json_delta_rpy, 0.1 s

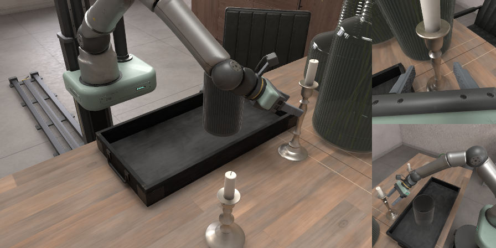R 716 277 174, 37 78 -50, 90 -43 0, 72. Camera 1159 -415 648, -66 49 -57, 60 80 -1

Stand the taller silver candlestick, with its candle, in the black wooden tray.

{"arm": {"position": {"x": 5.4, "y": 8.4, "z": -5.9}}}
